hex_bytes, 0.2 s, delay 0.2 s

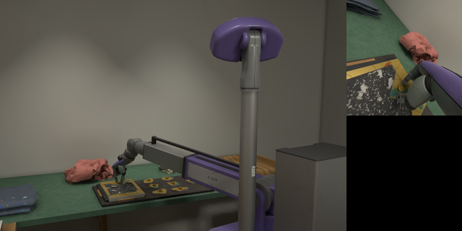R -282 552 1740, 1 100 -2, -75 2 66, 4, tips 15 32 122, 16 68 122, 7 33 71, -7 28 66, -17 31 57. Base. Camera 601, 0 12 99, 100 0 0

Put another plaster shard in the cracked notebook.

7F37FE7AC8057FD7D5E458008008007F37FF8008008008008008008008017FC814800800800
